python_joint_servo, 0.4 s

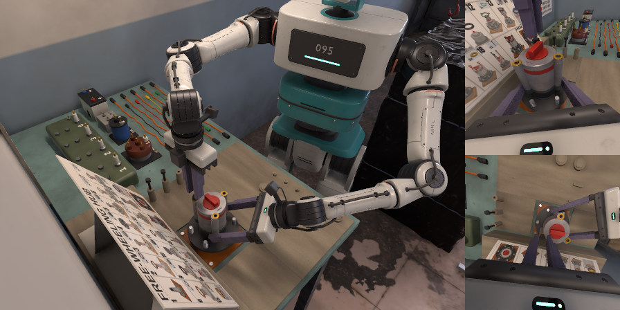R joints 85 20 -76 64 81 -99 55, 576 -139 1000, 0 0 -100, 20 98 0, 20. L joints 48 22 -63 76 93 -39 130, 559 -75 890, 24 -83 -50, -96 -27 0, 95. Torso joints 409. Base. Camera 964 210 1602, -62 -38 -68, -53 85 1
right.servo_j([1.488, 0.347, -1.322, 1.125, 1.406, -1.735, 0.952])
right.gripper.move(0.020)
left.servo_j([0.843, 0.383, -1.098, 1.321, 1.615, -0.688, 2.272])
left.gripper.move(0.095)
torso.move(0.409)
base.move(0.000, 0.000, 0.000)

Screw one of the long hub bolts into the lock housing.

right.servo_j([1.503, 0.347, -1.344, 1.120, 1.427, -1.728, 0.056])
left.servo_j([0.846, 0.386, -1.098, 1.328, 1.612, -0.688, 2.280])
left.gripper.move(0.086)
torso.move(0.406)
